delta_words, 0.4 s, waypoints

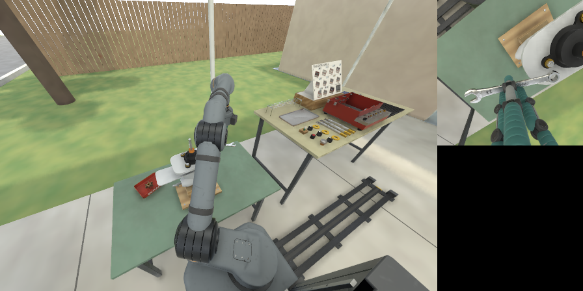R 8 500 571, -2 100 0, -81 -2 -58, 21. Base. Camera 859, 0 67 74, 100 0 0

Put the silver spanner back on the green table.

R right 67 up 11 away 64 tipaway 0 close 21 B500500500
